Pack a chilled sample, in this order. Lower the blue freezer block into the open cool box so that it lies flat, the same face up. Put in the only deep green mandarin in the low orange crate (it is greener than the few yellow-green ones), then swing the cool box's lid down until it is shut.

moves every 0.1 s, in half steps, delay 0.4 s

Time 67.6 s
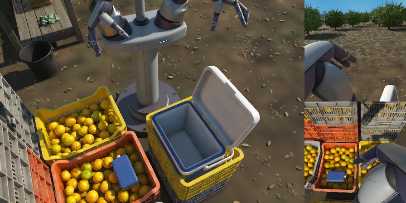C553 R458639421546579458411543484106t516488636i528615637m505616638r482616634 L576650460510576435409534526106t517512636i528385637m506384638r482384634

hold
R498512494500502504500
R498532486502502508500
R497554476502504514500
R495572468499506520500
R493584464499504524500
R491590462499504524500
R489592462497502522500
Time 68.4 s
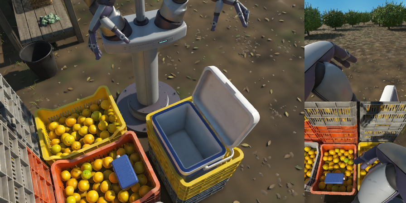C553 R458644419542581458409540486106t516488636i528615637m505616638r482616634 L576650460510576435409534526106t517512636i528385637m505384638r482384634

R489592464497500522500
R487592466495500522500
R489594464493498522500
R487596466493496518500
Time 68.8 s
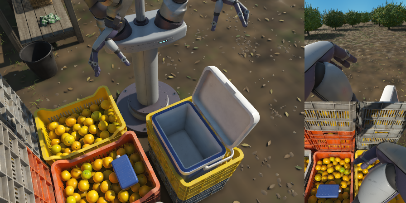C553 R456663411526586457404524488106t516488636i528615637m505616638r482616634 L576650460510576435409534526106t517512636i528385637m505384638r482384634

R487596468493494516500
R489594470494494514500
R489596472494492512500
R489596474494492508500
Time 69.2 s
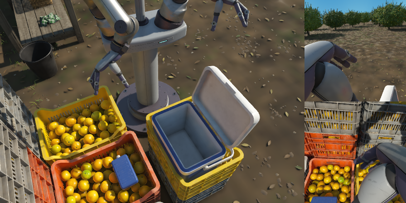C553 R452683402513588454401508486106t516488636i528615637m505616638r482616634 L576650460510576435409534526106t517512636i528385637m506384638r482384634

R491596476494492506500
R493598476492490504500
R491598480492488502500
R493598482494490498500
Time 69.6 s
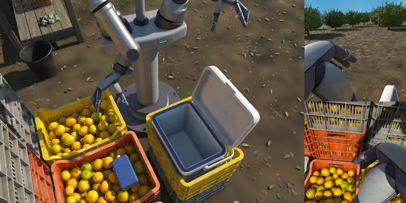C553 R450704396508587451402498480106t516488636i528615637m506616638r482616634 L576650460510575435409534526106t517512636i528385637m506384638r482384634

R495600484494490494500
R494602488494490492500
R494602490494490490500
R496602492492490488500
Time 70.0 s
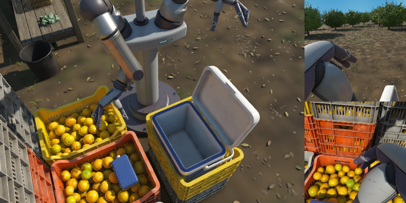C553 R448726391510584447404495473106t516488636i528615637m506616638r482616634 L576650460510575435409534526106t517512636i528385637m505384638r482384634

R496600494492492486500
R496600498495492482500
R496596500495494480500
R496584502495496480500
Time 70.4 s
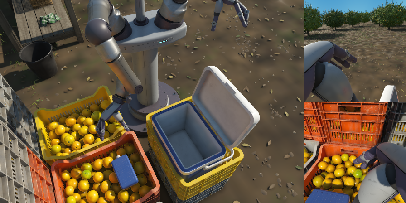C553 R447748388520581445406500466106t516488636i528615637m506616638r482616634 L576650460510575435409534526106t517512636i528385637m505384638r482384634

R498566502495496484500
R498540500496498490500
R498516502498500496500
hold
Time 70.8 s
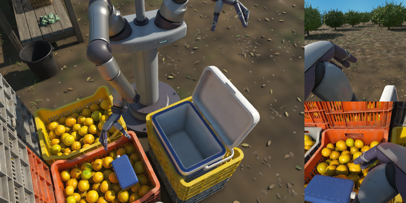C553 R447769388534575443409511460106t516488636i528615637m506616638r482616634 L576650460510575435409534526106t517512636i528385637m506384638r482384634

hold
hold
hold
R501506480498500500500
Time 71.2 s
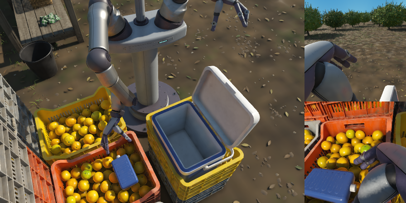C553 R447776388540571442410516459106t516488636i528615637m506616638r482616634 L576650460510575435409534526106t517512636i528385637m505384638r482384634

R501512460
R502520444498500498500
R502526434496498498500
R504536442496498500500
R507542458
R507538474498500500500
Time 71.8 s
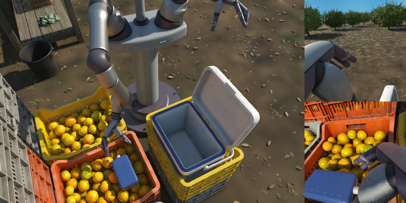C553 R447778384540570441410516458106t516488636i528615637m505616638r482616634 L576650460510576435409534526106t517512636i528385637m506384638r482384634

R506530488
R506522494
R504520494
R504520492
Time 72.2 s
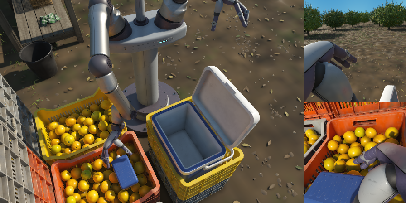C553 R448785371541569440411515457106t516488636i528615637m506616638r482616634 L576650460510576435409534526106t517512636i528385637m505384638r482384634

R504520494
hold
R500504500
R500500500
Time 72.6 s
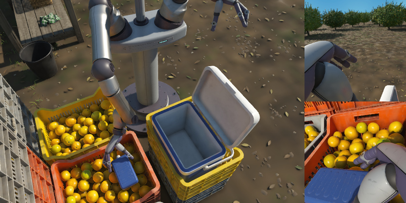C553 R450790369541568439411515457106t516488636i528615637m505616638r482616634 L576650460510576435409534526106t517512636i528385637m505384638r482384634

Rt500505501i499495501m500494500r500495500
Rt500511501i499489501m500489500r501489500
Rt500511501i499487500m500488500r501488500
Rt500512500i499489500m500488500r501489500
Rt500502500i500501500m500499500r500495500
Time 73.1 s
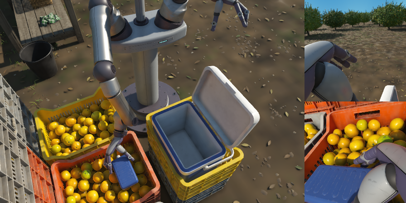C553 R450793368541568440411515457106t516488636i528615637m506616638r482616634 L576650460510576435409534526106t517512636i528385637m505384638r482384634

Rt500515502i500496502m500498500
Rt501529501i499487502m500494500r500497500
Rt501536499i499482501m500490500r500495500
hold
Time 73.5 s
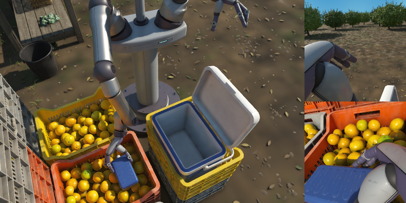C553 R450793368541568440411515457089t517498637i527603638m505604638r483604634 L576650460510576435409534526106t517512636i528385637m506384638r482384634

Rt502535498i499482500m500488499r500494500
hold
Rr500494500
Rt501535498
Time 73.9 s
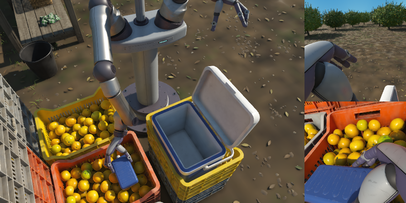C553 R450793368541568439411515457086t516501638i527603639m506604638r484603634 L576650460510576435409534526106t517512636i528385637m505384638r482384634

R500494502 L496506496504502500500
R500484504 L490518488510504498500
R500470506 L485532479518508497500
R500458508 L477544473526510497500
R498438512 L473552469530512497500
R497420518t502534498r500493501 L469556467532516497500
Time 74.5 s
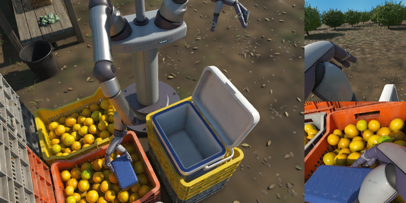C553 R450792369541568440411515457086t517501638i527602639m506604638r484602634 L575651460509577437410533527106t517512636i528385637m506384638r482384634

R501406522500498500500 L467558467532516497500
R507402526500494500500 L465560465530518497500
R523416529500484498500 L465560465530520499500
R543444527502472498500 L465562465530520499500
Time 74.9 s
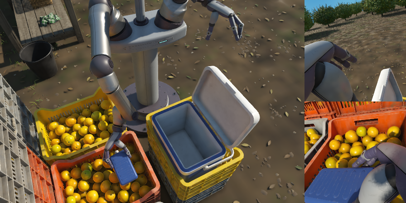C553 R450782371541569440411515457086t516501637i527602639m505604638r484603633 L570661454507588452413529540106t517512636i528385637m505384638r482384634

R557468526502466500500 L463564465528520499500
R559482526502464500500 L461566465528520501500
R561488528502464498500 L459568465526522501500
R559490528502464498500 L457570463526524501500
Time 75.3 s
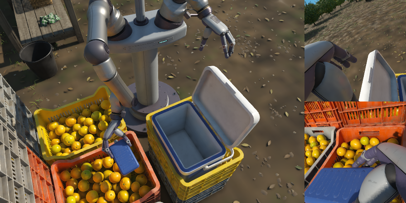C553 R453763377546569444415516450086t516501637i527602639m506604638r484603634 L563675447503596474420518558106t517512636i528385637m505384638r482384634

R559488530502464498500 L457572463524526503500
R561486532502464496500 L455576460524526505500
R559486532500464496500 L455578462522528505500
R559486534500464496500 L453580460520528505500
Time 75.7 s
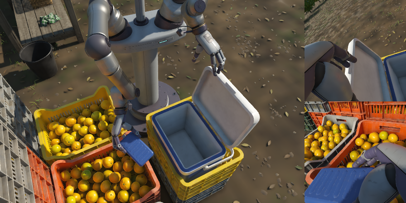C553 R467760384558570459431517430086t516501637i527602639m506604638r484602634 L554690440501600494431505572106t517512636i528385637m505384638r482384634

R559484536498464496500t503534498r500494500 L453580460516528505500
R559482538498464496500 L453580462514528506500
R557482538498466496500 L459570467512526506500
R557480538498466496500 L469556473508520504500
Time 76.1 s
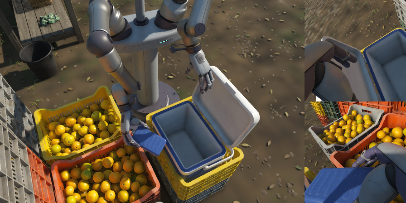C553 R481758391568570477452519414086t516501637i527602639m505604638r484603634 L544706433499599512447489584106t517512636i528385637m506384638r482384634

R557478540498464494500 L481536483504512504500
R557476542496464494500 L492516494500506502500
R555476544496464494500
R553476544496464494500
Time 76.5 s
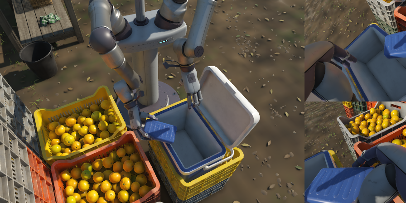C553 R494754400573568495476519405086t517501638i527602639m505604638r484602634 L535722425499597523465478591106t517512636i528385637m506384638r482384634

R551476544494466494500 L500498500
R549474544494468494500
R543474539496472494500
R533480531496476494500
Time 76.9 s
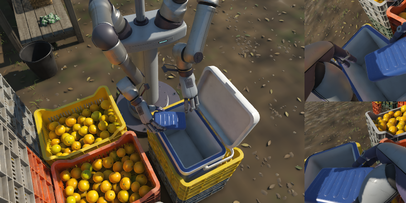C553 R506749410574566514504517401086t517501638i527602639m505604638r484602634 L533726424499597524469477592106t517512636i528385637m505384638r482384634

R521486521496484496500
hold
hold
R498500500502500498500
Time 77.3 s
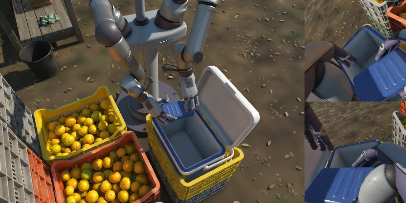C553 R517744420571565528526512404086t517501638i527602639m505604638r484602634 L533725424499597524469477592106t517512636i528385637m505384638r482384634

hold
hold
R500498500500500498500 L496520498502498508500
L494542496503496516500
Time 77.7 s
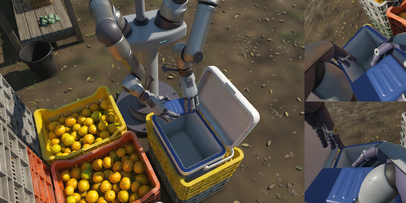C553 R518743422570564530531511406086t517501638i527602639m505604638r484602634 L533725424499597524469477592106t517512636i528385637m505384638r482384634

L492558496503496516500
L492560498502496514500
L494552502
L496536504
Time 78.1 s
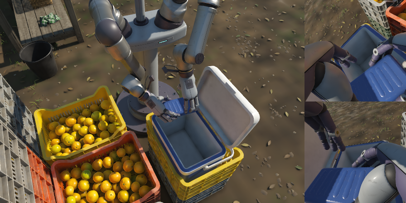C553 R518743422571564531531511406086t517501638i527602639m505604638r484602634 L532728423495597525469475592106t517512636i528385637m506384638r482384634

L496526504500500500500
L498524504
L498516502
hold
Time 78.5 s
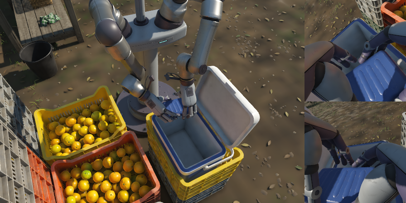C553 R518743422571564531531511406086t517501638i527602639m505604638r484602634 L531740423487596526469471590106t517512636i528385637m505384638r482384634

hold
Lt500498501i500503501m500503500r500503500
Lt500492501i499508501m500508500r501508500
Lt500489501i499512501m500512500r501512500
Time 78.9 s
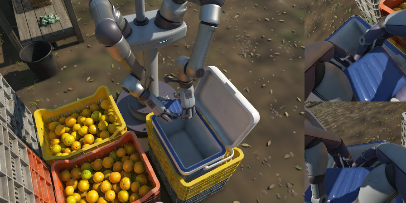C553 R518743422571564531531511406086t517501638i527602639m506604638r484602634 L530744424487596526469471590106t517512636i528385637m505384638r482384634

Lt500487500i499511500m500512500r501512500
Lt500501500i499510499m500511500r501511500
Lt500496501i500498500m500499500r500502500
Lt500482502i500504501m500501500r500502500
Lt501465501i499509502m500502500r500498500
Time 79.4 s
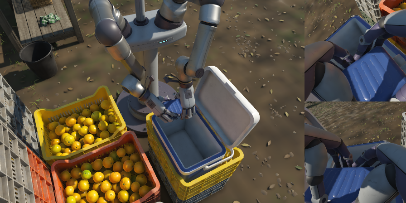C553 R518743422571564531531511406086t517501638i527602639m505604638r484602634 L530744424487596526469471590094t517505637i527395639m506394638r483393634

Rt501533498i499482501m500488500r500493501 Lt501462500i499516502m500508500r500504500
Lt502463499i499518501m500511500r500507500
Lt502464498i499519500m500512499
hold
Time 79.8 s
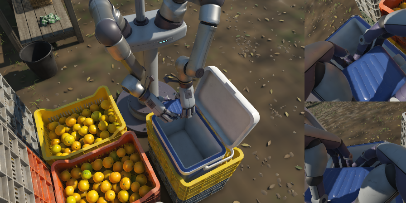C553 R518743422571564531531511406086t517502638i527603639m505605638r484603633 L530744424487596526469471590089t517503637i527397639m505396638r484397634

Lr501508501
R500500500t501524500i499486501m500490500r500495501
Rt500508501i500495501m500497500r500498500
Rt500499500i500501500m500501500r500501500
R500500502500500500500t500499500i500501500m500502500r500501500 Lr500506500
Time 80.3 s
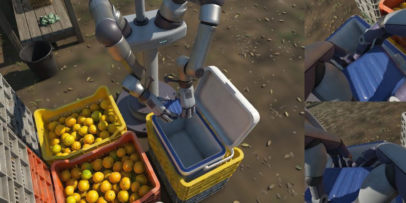C553 R518743422571564530531511406086t517502638i527603639m505605638r484603634 L530744424487596527469471590087t517502637i527398639m506397638r484398633

Rt500499500i500502500m500502500r500502500
Rt500498500i500502500m500502500r500502500
Rt500494500i501506500m500505500r499507500
Rt500490499m500509500r499508500
Rt500491498i501506499m500507500r499509500
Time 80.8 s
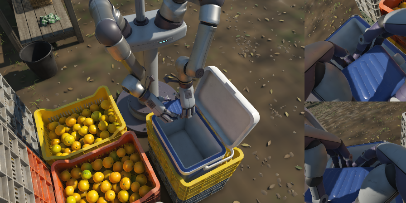C553 R518743422571564530531511406090t516500637i527605639m505607638r483605634 L530744424487596526469471590087t517502637i527398639m506397638r484398634

Ri500504499
hold
Rt500499500
Ri500501500 Lt499464499
Rt500499500r500499500
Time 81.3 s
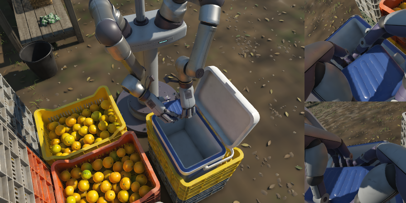C553 R518743422571564531531511406106t516490636i528612638m506615638r483614634 L530744424487596526469471590087t518501637i527398639m505397638r484397634

hold
hold
R498498500
R490490496
R480482491
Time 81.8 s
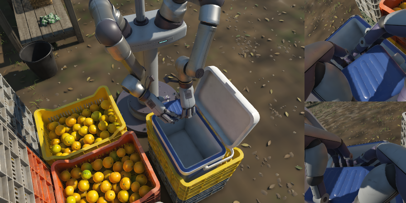C553 R518743422571564531531511406106t516488636i528614637m506616638r482616634 L530744424487596526469471590087t517501637i527398639m505397638r484397634

R467470485
R453462478
R435470468500506504500
R421484457502514506500 L502498500
R418508451502520510500 L510504496502496496500
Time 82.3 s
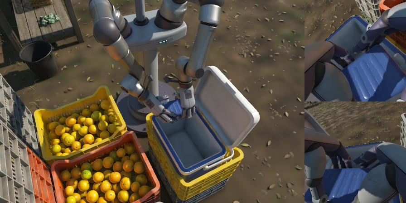C553 R516742421571564531531511406106t516488636i528614637m506616638r482616634 L530744424487596526469471590087t517501637i527398639m506397638r484397634

R418532449502524512500 L518510491502494492500
R420542449502526512500 L526516487504492490500
R420544451502526512500 L531518485504490488500
R420542451500526514500 L528518487504490488500
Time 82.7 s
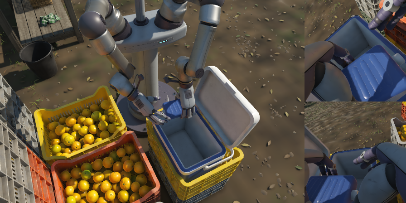C553 R503736414571565527526512404106t516488636i528614637m505616638r482616634 L530744424487596526469471590087t517501637i527398639m505397638r484397634

R418540453500528514500 L520512491502492490500
R416540453500528512500 L512506494
R415540455502528512500
R415540455502528512500 L500498500500500500500
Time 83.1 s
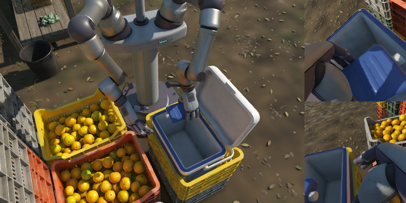C553 R485744403569571515507514401106t516488636i528614637m506616638r482616634 L536748422492595529461471587087t517501637i527398639m506397638r484397634

R417536455500528512500 L500496500
R413538457498530512500
R413538459498530512500
R411536459498530510500
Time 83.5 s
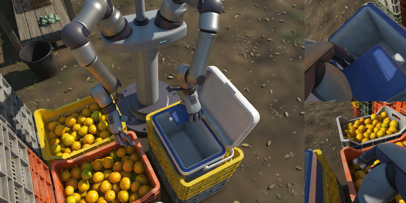C553 R466753392564577502485515402106t516488636i528614637m506616638r482616634 L539750420495595529457471586087t517501637i527398639m506397638r484397634

R411534461498530510500
R411534465498530510500
R411534467498530510500
R407532467498532510500
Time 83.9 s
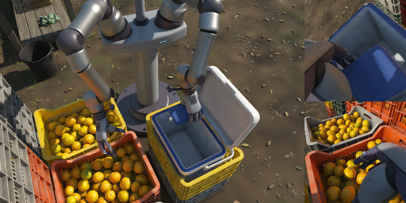C553 R447761382557582488463512408106t516488636i528614637m505616638r482616634 L539750420495595530457471586087t517501637i527398639m506397638r484397634

R407530469498532510500
R407528473496530508500
R413528477496528506500 Lt499465498i499518501
R427522481498524506500
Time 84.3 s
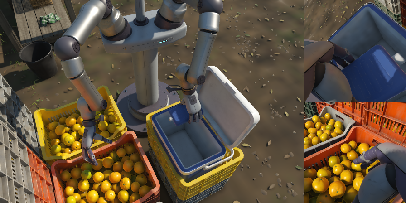C553 R427769374547585475443508418106t516488636i528614637m505616638r482616634 L539750420495595529457471586087t517501637i527398639m506397638r484397634

R444516488498520506500
R470506493
hold
hold
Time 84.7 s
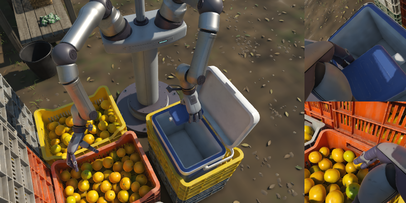C553 R406775367536586464426503433106t516488636i528614637m505616638r482616634 L539750420495595529457471586087t517501637i527398639m506397638r484397634

hold
hold
hold
L500496498
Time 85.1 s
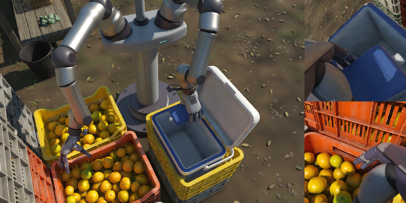C553 R399777366530587460420500440106t516488636i528614637m506616638r482616634 L539750420495595530457471586087t517501637i527397639m506397638r484397634

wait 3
L496506498500492504500
L492514496500482508500
L488522494498474512500
L486528494498470514500
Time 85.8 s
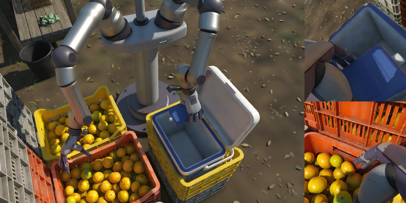C553 R399777366530587460420500440106t516488636i528614637m506616638r482616634 L539749420495595530457471586087t517501637i527397639m506397638r484397634

L486538494498468514500
L488546492498470514500
L492562496500480510500
L494576498500488504500
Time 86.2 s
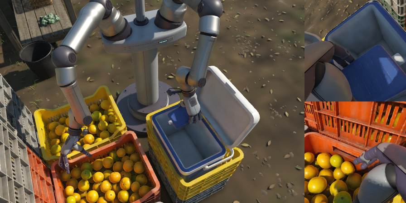C553 R399777366530587460420500440106t516488636i528614637m505616638r482616634 L536753419485595527447469579087t517501637i527397639m505397638r484397634

L496586500
L500586500
L502586500
L500584500
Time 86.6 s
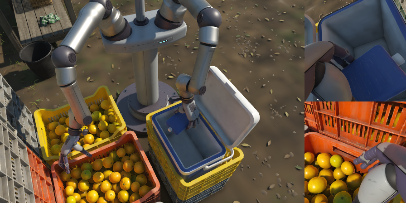C553 R399777366530587460420500440106t516488636i528614637m505616638r482616634 L534766418472593523436464568087t517501637i527397639m505396638r484397634

L500586500
L500586500
L500584500
L500584500
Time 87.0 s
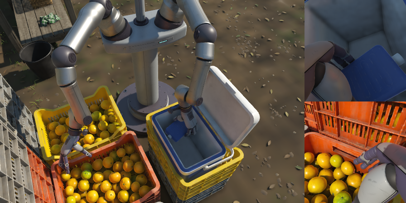C553 R399777366530587460420500440106t516488636i528614637m506616638r482616634 L534785418472593522435464567087t517501637i527397639m506396638r484397634

L500584500
L500580500
L500564500
L500546498
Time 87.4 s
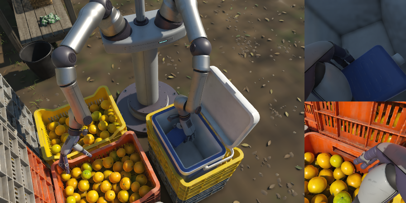C553 R399777366530587460420500440106t516488636i528614637m506616638r482616634 L533804418472593523436464567087t517501637i527397639m506396638r484397634

L500530498
L500520498
L500516498
L500516500
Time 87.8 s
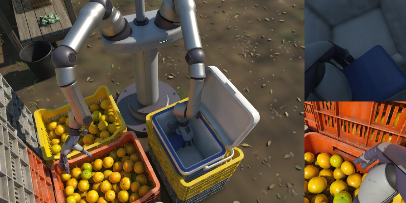C553 R399777366530587460420500440106t516488636i528614637m505616638r482616634 L533820418472593523435464567087t516501637i527397639m505396638r484397634

hold
hold
hold
hold
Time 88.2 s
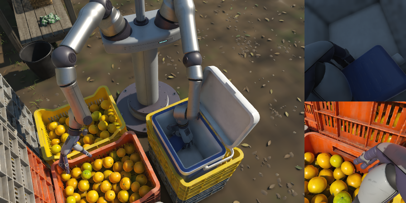C553 R399777366530587460420500440106t516488636i528614637m505616638r482616634 L533825418472593522435464568087t516501637i527397639m506396638r484397634

hold
Rr500499500 L500500498500500502500
Rr501486502
Rr504449494 L502498500
Ri500501500r506427473
